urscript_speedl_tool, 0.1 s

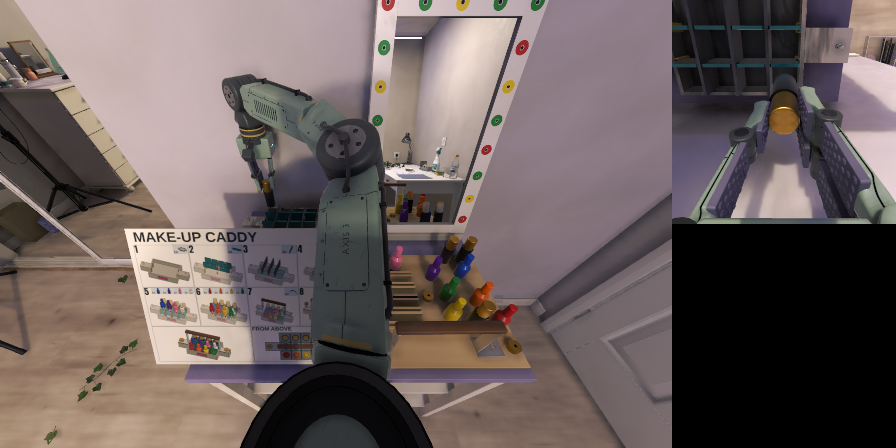R -216 389 588, 0 100 0, -100 0 1, 23. Base. Camera 554, 0 70 72, 100 0 0

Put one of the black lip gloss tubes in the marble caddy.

speedl(in_tool([-0.001, 0.010, 0.071, 0.00, 0.00, 0.00]), a=5)
rq_move(215)
set_base([0.000, 0.000, 0.00])
